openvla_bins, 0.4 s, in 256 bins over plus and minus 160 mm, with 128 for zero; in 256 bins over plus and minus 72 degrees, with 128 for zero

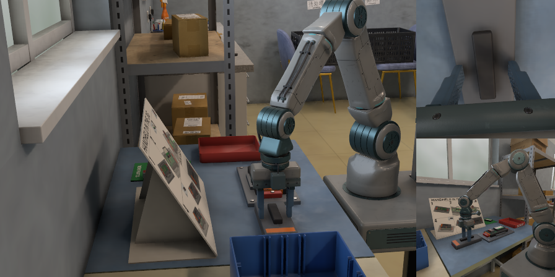R 161 177 1317, 3 95 31, 100 -5 5, 56. Base. Camera 1432, -3 -95 -31

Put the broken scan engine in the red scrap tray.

128 95 134 127 163 140 130 128 128 128
